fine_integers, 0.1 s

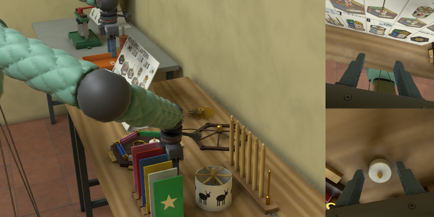R 649 -350 22, 0 0 -100, -9 -100 0, 56. L 607 224 272, 0 0 -100, 0 -100 0, 50. Base. Camera 192 -1670 920, 28 86 -43, 94 -33 -4
64941,-34952,2180,31376,-1450,33,5627,60685,22350,27233,-31412,59,56,5031,0,0,0

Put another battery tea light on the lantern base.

64929,-34975,2139,31382,-1451,18,1627,60698,22327,27221,-31416,61,46,5031,12,14,2
